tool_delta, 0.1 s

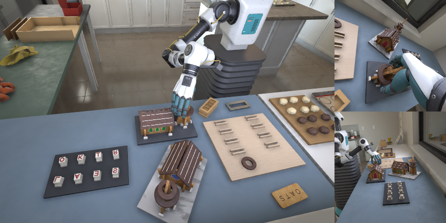R 97 514 548, -2 100 -2, -33 -2 -94, 80, tips 15 -1 125, 21 95 126, 4 94 125, -12 95 122, -27 94 107. Base. Camera 624, 3 70 71, 100 -4 0

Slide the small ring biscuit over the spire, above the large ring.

R500500482t500500500i500500500m500500500r500500500l500502499 B500500500
